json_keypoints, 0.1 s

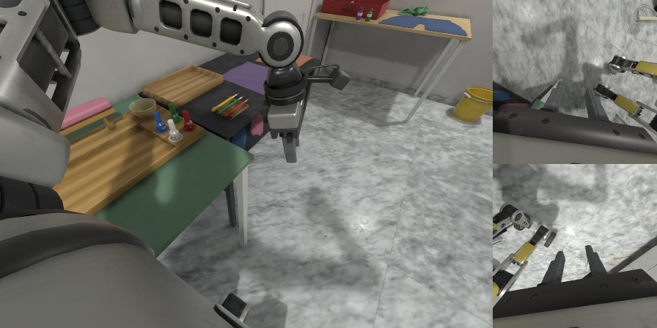R 369 -270 942, 0 1 -100, 75 -66 -1, 40. L 422 115 942, 8 -24 -97, -97 -26 -1, 40. Base. Head 31 48. Camera 107 41 1233, 58 35 -74, 52 -86 0
{"right": {"points": [369.3, -270.9, 1061.8, 346.3, -250.3, 942.0, 391.6, -289.7, 941.6]}, "left": {"points": [412.5, 144.4, 1058.4, 392.9, 107.3, 942.1, 450.8, 122.9, 942.8]}, "base": [0.0, 0.0, 0.000], "head": [0.544, 0.833]}

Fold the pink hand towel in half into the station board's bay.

{"right": {"points": [370.3, -270.4, 1061.7, 347.2, -249.9, 941.9, 392.4, -289.3, 941.5]}, "left": {"points": [412.2, 145.2, 1058.3, 392.5, 108.0, 942.0, 450.4, 123.5, 942.7]}, "base": [-5.1, 0.0, 0.018]}
